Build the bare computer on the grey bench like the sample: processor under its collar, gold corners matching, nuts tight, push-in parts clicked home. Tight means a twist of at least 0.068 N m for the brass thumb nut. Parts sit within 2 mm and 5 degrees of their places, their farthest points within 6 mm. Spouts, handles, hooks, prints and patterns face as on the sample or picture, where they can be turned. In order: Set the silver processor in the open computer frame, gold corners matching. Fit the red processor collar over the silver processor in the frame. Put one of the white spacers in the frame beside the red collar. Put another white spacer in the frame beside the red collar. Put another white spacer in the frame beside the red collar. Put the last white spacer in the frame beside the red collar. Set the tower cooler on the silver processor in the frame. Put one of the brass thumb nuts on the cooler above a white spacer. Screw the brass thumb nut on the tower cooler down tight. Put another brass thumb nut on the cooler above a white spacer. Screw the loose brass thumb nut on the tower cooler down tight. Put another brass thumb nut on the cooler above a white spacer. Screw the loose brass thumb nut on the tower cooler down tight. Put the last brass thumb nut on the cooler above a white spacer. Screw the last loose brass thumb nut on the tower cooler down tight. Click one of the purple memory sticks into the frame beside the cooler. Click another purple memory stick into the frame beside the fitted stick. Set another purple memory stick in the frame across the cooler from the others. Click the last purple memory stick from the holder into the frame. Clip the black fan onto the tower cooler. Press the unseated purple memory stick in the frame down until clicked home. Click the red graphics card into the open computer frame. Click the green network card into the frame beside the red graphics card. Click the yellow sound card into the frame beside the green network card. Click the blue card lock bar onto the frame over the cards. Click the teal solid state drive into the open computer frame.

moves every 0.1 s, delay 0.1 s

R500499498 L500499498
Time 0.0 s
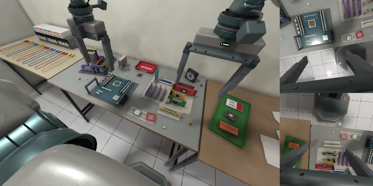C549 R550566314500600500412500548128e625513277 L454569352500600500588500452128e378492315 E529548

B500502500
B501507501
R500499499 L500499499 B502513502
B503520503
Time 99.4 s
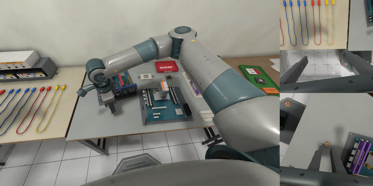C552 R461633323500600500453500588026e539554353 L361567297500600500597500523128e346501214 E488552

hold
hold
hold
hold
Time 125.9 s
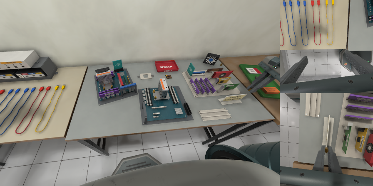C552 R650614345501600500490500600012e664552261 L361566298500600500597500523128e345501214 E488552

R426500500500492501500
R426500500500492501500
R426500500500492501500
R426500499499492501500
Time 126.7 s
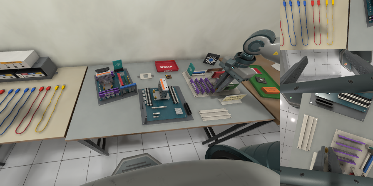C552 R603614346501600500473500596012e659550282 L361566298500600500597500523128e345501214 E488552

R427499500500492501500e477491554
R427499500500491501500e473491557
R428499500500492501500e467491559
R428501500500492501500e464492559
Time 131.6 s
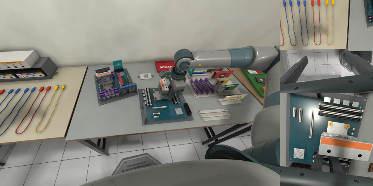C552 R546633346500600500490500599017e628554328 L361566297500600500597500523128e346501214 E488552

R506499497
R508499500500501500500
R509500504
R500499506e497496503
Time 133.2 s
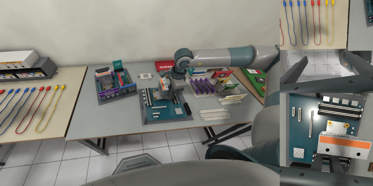C552 R544633347500600499491501600017e626554330 L361566298500600500597500523128e346501214 E488552

R514499493
R521499499
R517500506e510497491
R503500507e498495502
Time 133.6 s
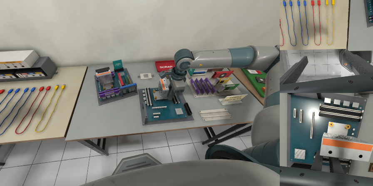C552 R547632345500600500491500600017e630554326 L361566297500600500597500523128e346501214 E488552

R486499506e485498513
R480499499e480501516
R484499493e486502511
R498499492501500500500
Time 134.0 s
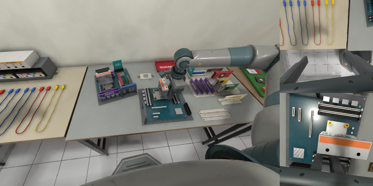C552 R544633347500600499491501600017e626553330 L361566298500600500597500523128e346501214 E488552

R514499493
R521499499
R517499506
R504500507
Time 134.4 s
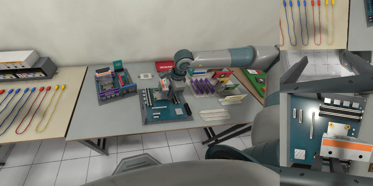C552 R547633345500600501490499600017e630554327 L361566297500600500597500523128e346502214 E488552

R486500506
R480500499
R483499493
R498499492
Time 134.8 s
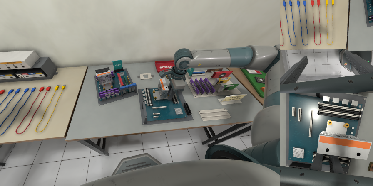C552 R544633347500600500490500600017e626554330 L361566298500600500597500523128e345502214 E488552

R514499493
R521499499
R517499505
R504499507e499497501
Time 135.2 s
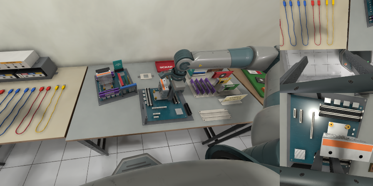C552 R547633345500600500490500600017e630554327 L361566297500600500597500523128e346502214 E488552

R486499506e485497513
R480500500
R484499493
R498499492
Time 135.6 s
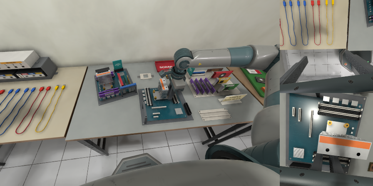C552 R544633347500600500490500600017e626554330 L361566298500600500597500523128e346501214 E488552

R514499493
R521499499
R517500505
R503500507
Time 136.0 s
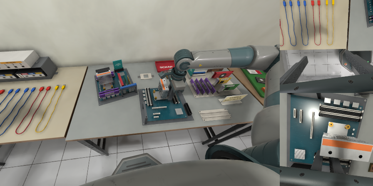C552 R547633345500600500490500600017e630554327 L361566297500600500597500523128e346502214 E488552

R487500506
R480499500
R484499493
R498499491
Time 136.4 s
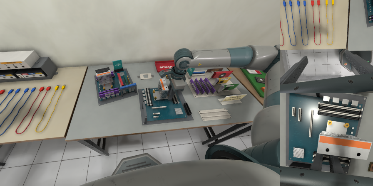C552 R544633347500600500490500600017e626554330 L361566298500600500597500523128e345501214 E488552

R514499493
R521499499
R517499506e510497491
R503499507e498495502
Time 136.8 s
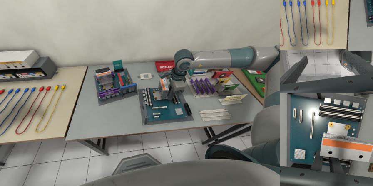C552 R547633345500600500490500600017e630554327 L361566297500600500597500523128e346502214 E488552

R486499506e485498513
R480500499e483500515
R484499493
R498499492
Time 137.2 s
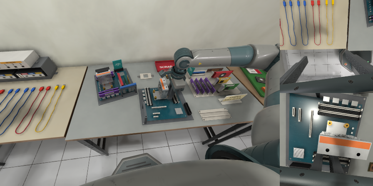C552 R544633347500600500490500600017e626553330 L361566298500600500597500523128e346501214 E488552

R514500493
R521499499
R517499506
R504499507
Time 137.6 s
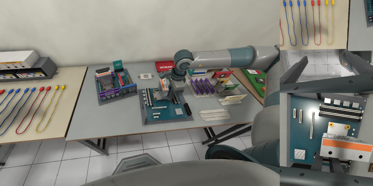C552 R547633345500600501490499600017e630554327 L361567297500600500597500523128e346502214 E488552

R487499505
R480500499
R484500493
R497499492
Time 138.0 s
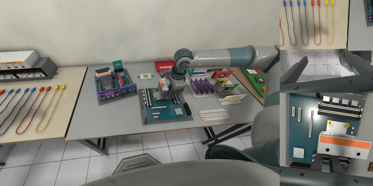C552 R544633347500600500490500600017e626554330 L361567298500600500597500523128e345502214 E488552

R514499493
R520499499
R515499506
R505500506
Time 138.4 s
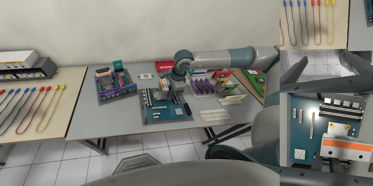C552 R547633345500600501490499600017e630554327 L361567297500600500597500523128e346502214 E488552

R495499502
R492500498e493496507
R494499497e495496505
Re496498503
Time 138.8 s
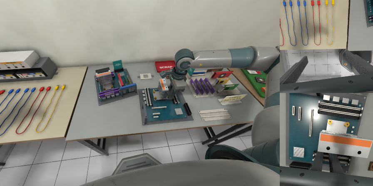C552 R546633346500600500490500600017e628553328 L361566297500600500597500523128e346502214 E488552

R500499498
hold
hold
R504499498
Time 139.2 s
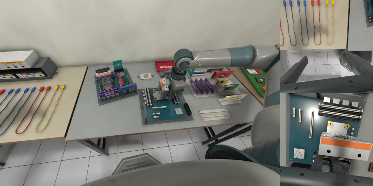C552 R546633346500600500490500600017e628553329 L361566297500600500597500523128e346502214 E488552

R507499497
R509499501
R506499506
R494500506
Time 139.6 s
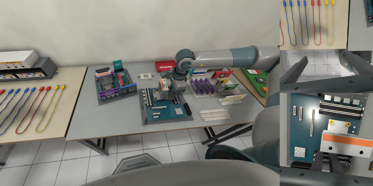C552 R548633346500600500491500600017e629553327 L361566297500600500597500523128e345502214 E488552

R483500502
R482500496
R490499492
R506499492
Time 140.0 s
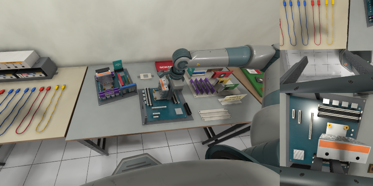C552 R543633346500600500491500600017e626554330 L361566298500600500597500523128e346501214 E488552

R519499495
R520499503
R511499507
R494499507
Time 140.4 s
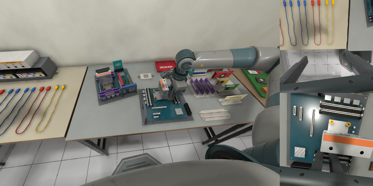C552 R548633346500600500491500600017e630554327 L361566297500600500597500523128e345502214 E488552

R481500503e481499516
R481500496e484498514
R490499492
R506499492
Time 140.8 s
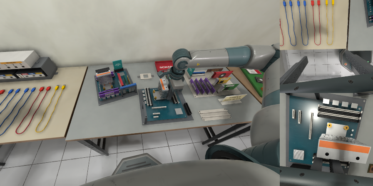C552 R543633346500600500491500600017e626553330 L361566298500600500597500523128e346501214 E488552

R519499495
R520499503
R512499507
R496500506
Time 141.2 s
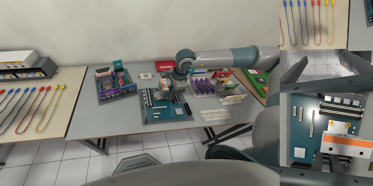C552 R548632346500600500490500600017e630553327 L361566297500600500597500523128e346501214 E488552

R482500503
R481500496
R488499492
R505499492
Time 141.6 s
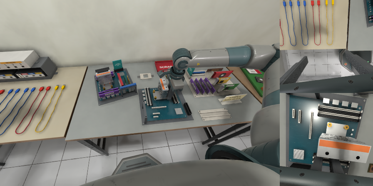C552 R543633346500600500490500600017e626554330 L361566298500600500597500523128e346501214 E488552

R519499495
R518499503
R511500507500499500500
R500500504500492500500e497497503
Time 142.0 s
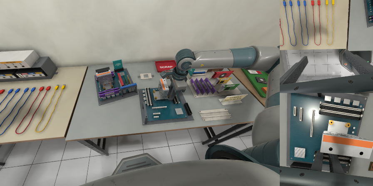C552 R548632346500600500490500600017e630554327 L361566297500600500597500523128e345501214 E488552

R493500500500482500500e492495507
R493499497500463500500
R496499497500450499500
R499499498500457500500
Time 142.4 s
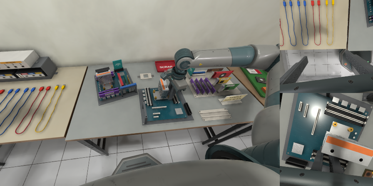C552 R546633346500600500459500591017e628553328 L361566297500600500597500523128e346501214 E488552

R501499499500474500500
R501499499500489500500
R501499499500497500484
R500499499500499500500
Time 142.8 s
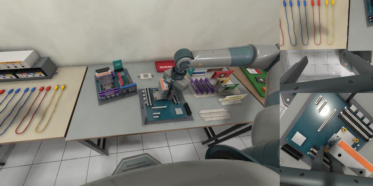C552 R546633346500600500439500580012e628553329 L361566297500600500597500523128e346501214 E488552

hold
hold
R500499499500504500500
R500499499500523500500
R500499499500545500500e499501501
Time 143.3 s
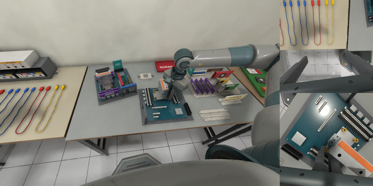C552 R546633346500600500444500583012e628553329 L361566297500600500597500523128e346501214 E488552

R501499499500563500500
R501499499500567500500
R501499500500551500500
hold
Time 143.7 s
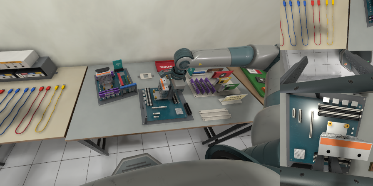C552 R546632346500600500507500600012e628554328 L361566297500600500597500523128e346501214 E488552

hold
R500499500501505500500
hold
hold
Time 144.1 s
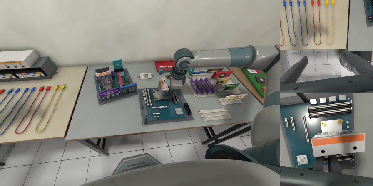C552 R546632346500600500518500598012e628554329 L361566297500600500597500523128e346501214 E488552

hold
hold
R501499500500512500500
R501499500500521500500
R501499500500521500500e501498500
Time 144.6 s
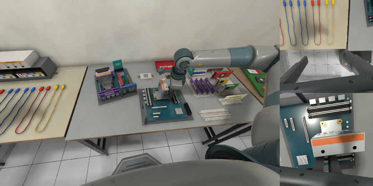C552 R546632346500600500523500597012e628554329 L361566297500600500597500523128e346501214 E488552

hold
hold
R500499500
hold
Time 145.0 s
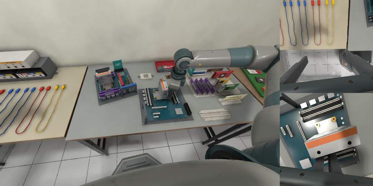C552 R546633346500600500537500593012e628554329 L361566297500600500597500523128e346501214 E488552

hold
R500499500501501501510
R500499500501501501506
hold
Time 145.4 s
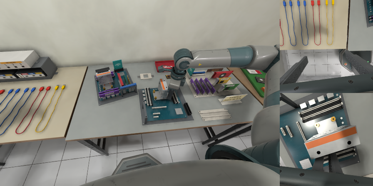C552 R546633346500600500538500593019e628554328 L361566297500600500597500523128e346501214 E488552

R501500499500500500500
R501492499
R501477499
R501458500
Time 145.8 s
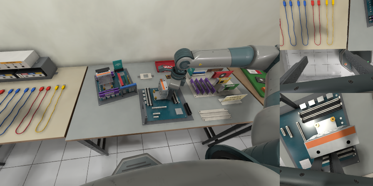C552 R546630346500600500538500592018e628553328 L361566297500600500597500523128e346501214 E488552

R503443502
R507434507
R513432514e505467493
R521442524
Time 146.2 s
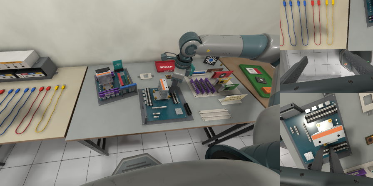C552 R547611348500600500538500592018e630544327 L361566297500600500597500523128e346501214 E488552

R530458536
R536476541
R536488541
R529495533
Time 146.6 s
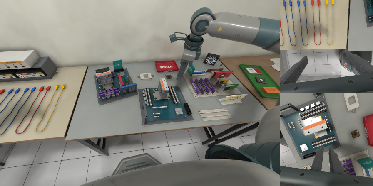C552 R557601360500600500538501593018e633540323 L361566297500600500597500523128e346501214 E488552

R518498520
hold
hold
hold
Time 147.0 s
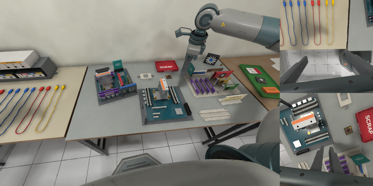C552 R562600365500600500538500593018e634541322 L361566297500600500597500523128e346501214 E488552

hold
B500497500
B500489500
B501476500
B502464500
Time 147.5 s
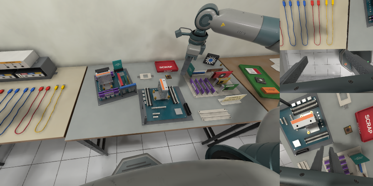C552 R562600366500600500538500593018e637541323 L361567298500600500597500523128e349501215 E488552

B503453500
B503445500
B503439500
B503437500
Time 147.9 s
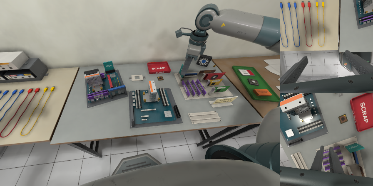C552 R562601366500600500538500592018e638541323 L361566298500600500597500523128e349501215 E488552

B503436500
B502437500
B502441500
B502447500
